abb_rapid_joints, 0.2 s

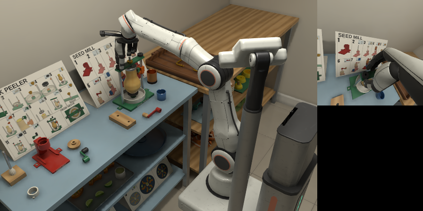R joints 0 9 74 -41 75 25, 700 -47 252, 10 9 -99, 76 -65 2, 41, tips 20 37 177, 33 95 178, 10 103 180, -14 57 93, -30 55 84. Torso joints 334. Base. Camera -325 853 985, 53 -60 -59, -77 -64 -4
MoveAbsJ [0.2,9.0,74.1,-41.4,75.1,25.3], vmax, fine, tool0;
g_MoveTo 40.7;
Set_thumb [19.6,37.1,176.8];
Set_index [33.4,95.3,177.9];
Set_middle [10.2,103.0,180.0];
Set_ring [-13.8,57.1,93.5];
Set_little [-29.9,55.2,84.2];
Set_torso [334.4];
Set_base [0.0,0.0,0.0];

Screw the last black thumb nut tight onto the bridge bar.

MoveAbsJ [0.8,9.2,72.3,-40.1,76.4,20.7], vmax, fine, tool0;
g_MoveTo 35.1;
Set_thumb [21.6,37.6,176.9];
Set_index [34.2,94.6,178.6];
Set_middle [8.2,92.0,177.0];
Set_ring [-13.7,57.4,93.1];
Set_little [-29.4,55.1,84.2];
Set_base [-0.3,-0.1,0.0];
